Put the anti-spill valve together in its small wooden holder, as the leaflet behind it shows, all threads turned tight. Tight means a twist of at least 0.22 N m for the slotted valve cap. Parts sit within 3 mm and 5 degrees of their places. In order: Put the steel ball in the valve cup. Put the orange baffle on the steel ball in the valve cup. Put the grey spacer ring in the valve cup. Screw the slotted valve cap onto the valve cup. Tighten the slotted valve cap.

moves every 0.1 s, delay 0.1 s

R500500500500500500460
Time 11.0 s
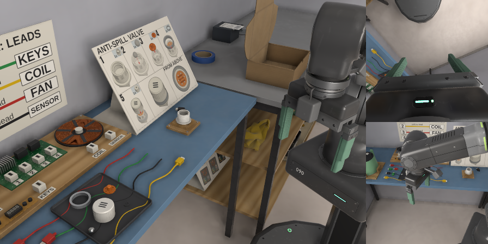C531 R559595385500600500557500418110e617493443

R496501500500500500460
R488503501500499500460
R475508501500498500500
R462513501500498500460
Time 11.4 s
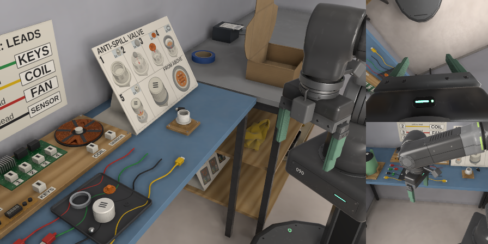C531 R556596385500600500557500418087e616493441

R452515500500497500460
R448516501500496500460
R447517501500496501460
R448517501500497501468
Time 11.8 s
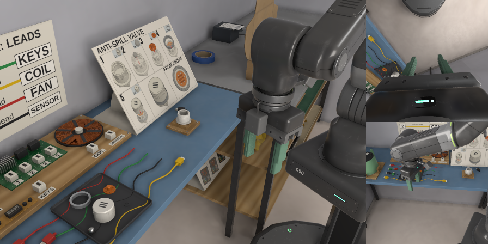C531 R536603385501600500561499421045e604495430

R448516501500497501500
R447516502500496501500
R447516502500496501500
R447517501500497501500
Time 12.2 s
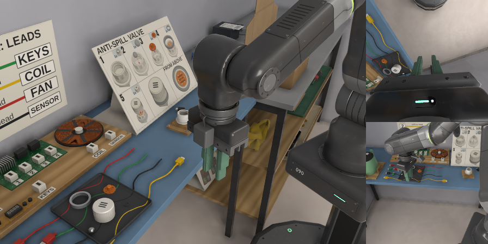C531 R513610386501600500565500424024e586501420

R448517501500497501500
R448516501500496501500
R448516501500496501500
R448516501500497501500
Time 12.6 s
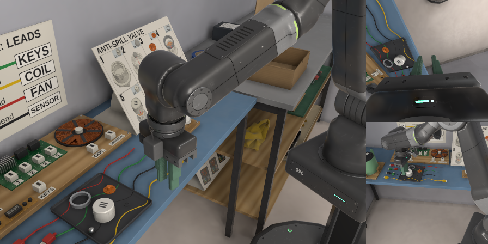C531 R491617387500600500569500428024e568511414

R448516501500497500500
R448517501500496501500
R450519501500496501500
R451521501500497501500
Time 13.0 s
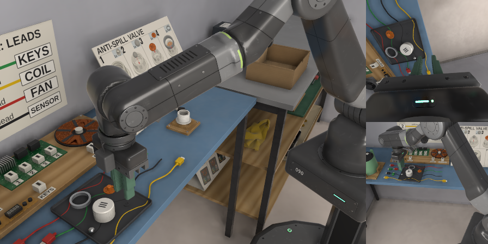C531 R468625388500600501573500432024e551525411

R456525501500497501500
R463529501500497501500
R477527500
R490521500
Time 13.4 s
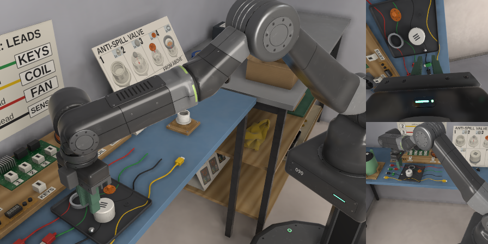C531 R450636389500600501576500435024e536543408

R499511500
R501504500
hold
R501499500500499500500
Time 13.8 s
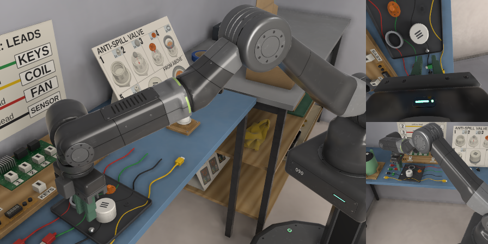C531 R449641389500600501576500435024e533548408

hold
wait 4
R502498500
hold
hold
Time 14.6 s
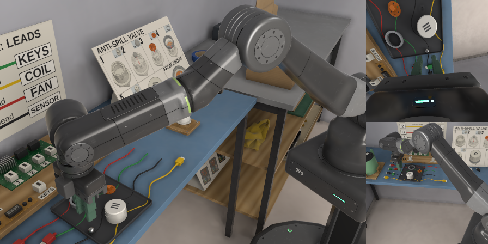C531 R449641389500600501576500435024e533547408

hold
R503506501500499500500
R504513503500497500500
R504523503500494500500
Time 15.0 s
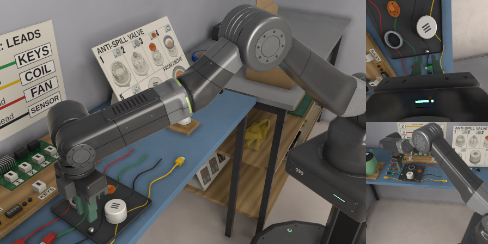C531 R450643389500600501577500436024e533547408

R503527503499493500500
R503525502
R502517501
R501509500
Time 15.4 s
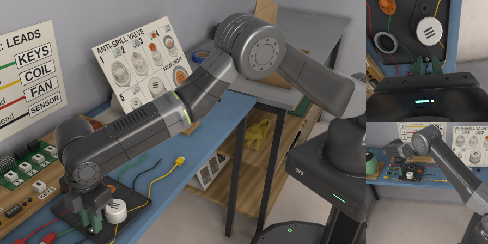C531 R450653390500600500581500442024e531551408

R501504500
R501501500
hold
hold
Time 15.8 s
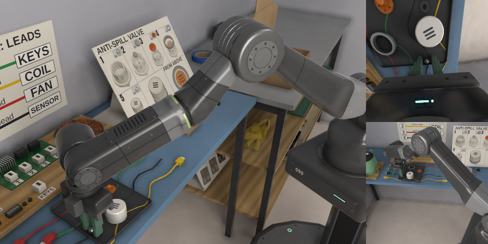C531 R451655390500600500581500442024e531552407

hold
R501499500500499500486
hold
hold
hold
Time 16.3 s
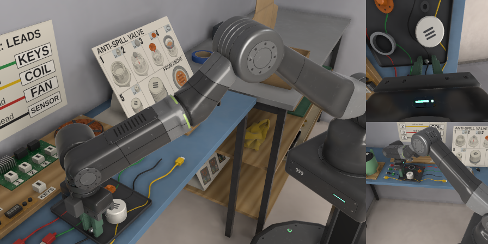C531 R451655390500600500582500442024e530552407

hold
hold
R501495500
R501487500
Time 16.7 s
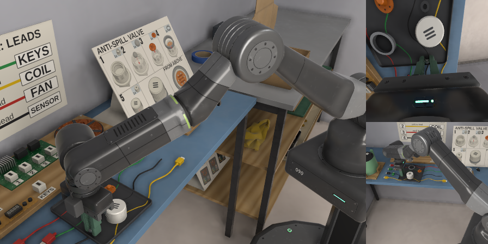C531 R451655390500600500582500442013e530552407

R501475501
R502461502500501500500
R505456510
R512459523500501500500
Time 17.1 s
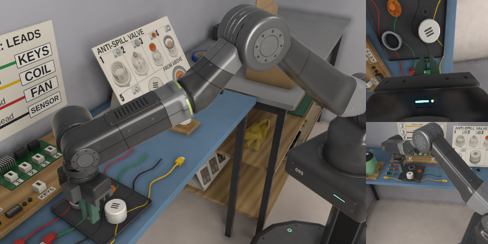C531 R451643391500600500581500442013e533547409

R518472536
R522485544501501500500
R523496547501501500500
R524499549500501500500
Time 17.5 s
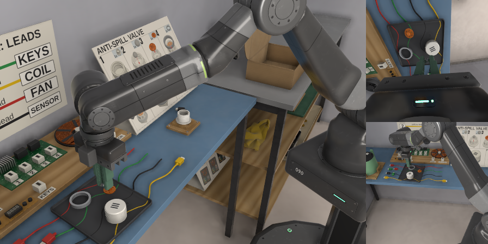C531 R459633406500600500581500441013e540534417

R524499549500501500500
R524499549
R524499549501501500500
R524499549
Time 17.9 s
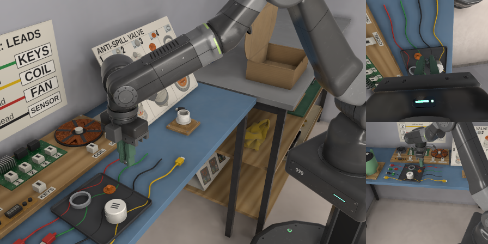C531 R469633427500600500580500440013e546524427

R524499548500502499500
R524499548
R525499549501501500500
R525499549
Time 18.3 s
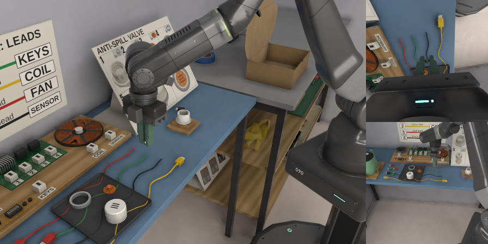C531 R479633447500600499579499438013e551518438

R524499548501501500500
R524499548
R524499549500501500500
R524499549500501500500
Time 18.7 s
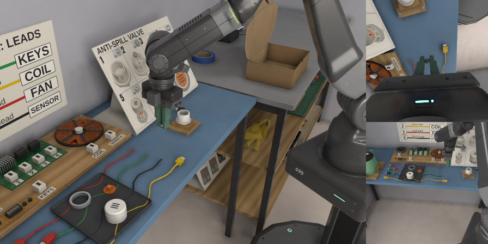C531 R489633468500600500578500437013e556514447

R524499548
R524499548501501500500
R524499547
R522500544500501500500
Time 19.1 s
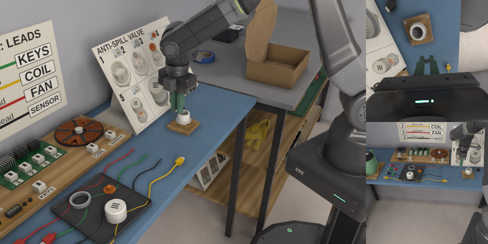C531 R500633489500600500577500436013e560511457

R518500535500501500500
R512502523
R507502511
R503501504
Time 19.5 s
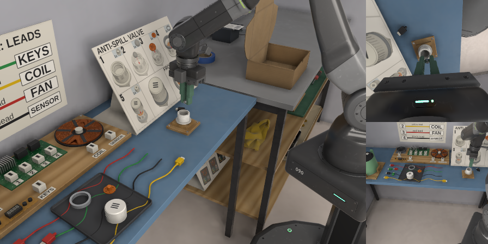C531 R506634502500600500576500436013e563511465

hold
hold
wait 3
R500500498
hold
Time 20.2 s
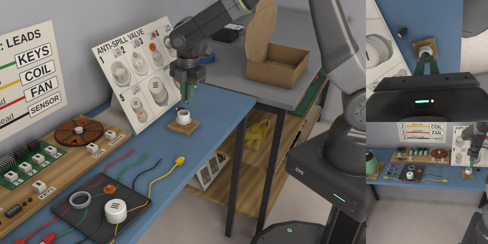C531 R506634502500600500576500436013e562511466

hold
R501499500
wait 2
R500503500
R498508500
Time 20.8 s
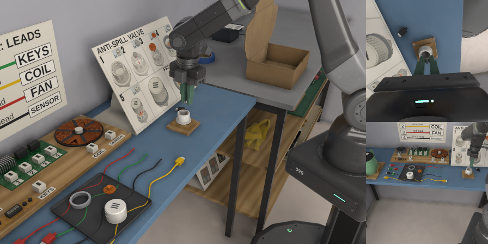C531 R506634502500600500576500436013e562511465

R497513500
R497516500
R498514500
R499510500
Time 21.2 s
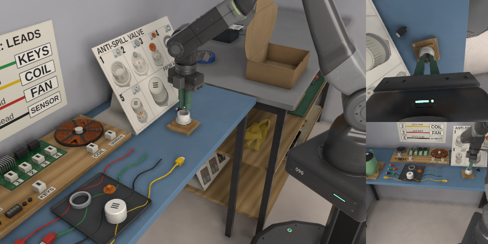C531 R505640502500600500576500436013e559514467

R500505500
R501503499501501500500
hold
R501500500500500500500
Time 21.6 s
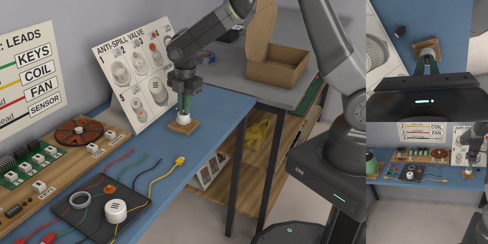C531 R504643502500600501576500435013e556516467

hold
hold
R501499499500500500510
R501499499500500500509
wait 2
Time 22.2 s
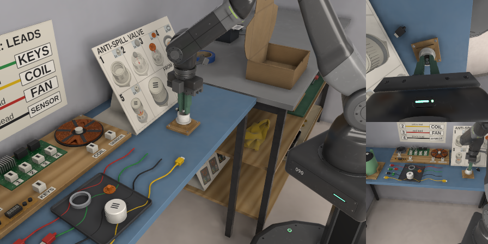C531 R505643502500600500576500435013e556516467

hold
hold
R501498500
R501492499
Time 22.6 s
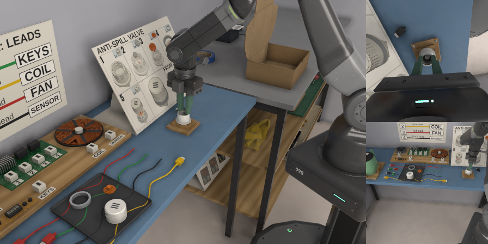C531 R505643502500600500576500435022e556516467

R499485496
R490482482
R481484467
R475491456
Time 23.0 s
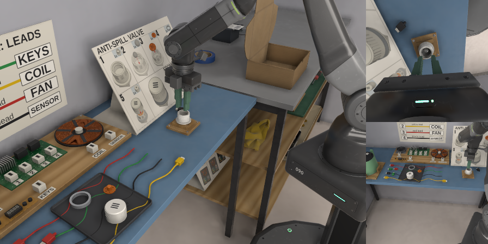C531 R501637498500600500576500435022e558514465

R473498453
R471502452
R471502452
R472501452
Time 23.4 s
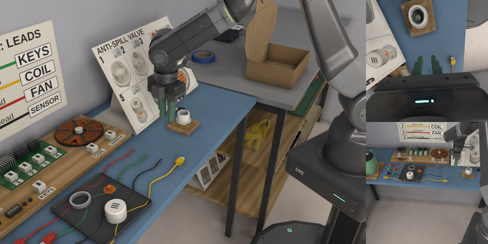C531 R489636478500600501576500435022e554515455

R473501452
R472501452
R472502451
R472502451
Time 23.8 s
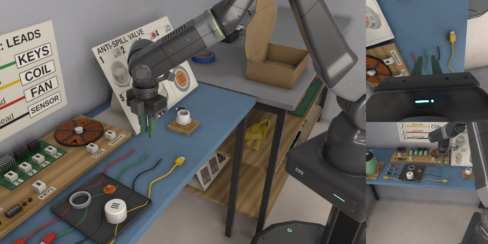C531 R476637458501600501576500435022e548520445

R472501452
R472501453
R473502453
R475505455
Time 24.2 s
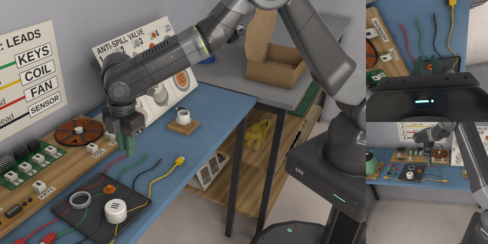C531 R463638438501600501576500435022e541527435

R478508461
R485511475
R493511488
R499506496
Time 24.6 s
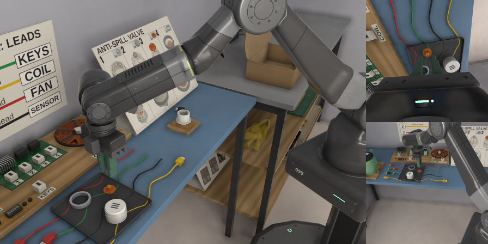C531 R455643424501600501576500435022e535536426

hold
hold
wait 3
R502499501
hold
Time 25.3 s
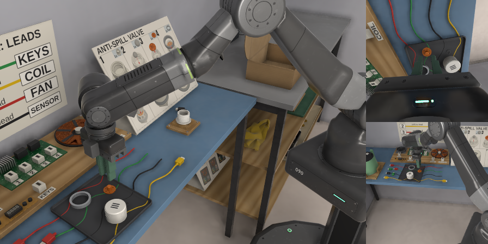C531 R454644424500600500576500435022e534537426

hold
hold
R501504500
R501509500
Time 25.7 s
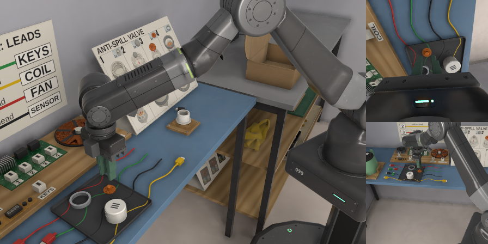C531 R454644424500600500576500435022e534537426

R501516500
R501519499
R501517499
R501512500
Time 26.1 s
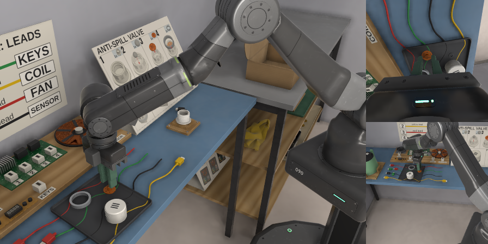C531 R454651424501600500576500435022e532540425

R501506500
R501503500
hold
hold
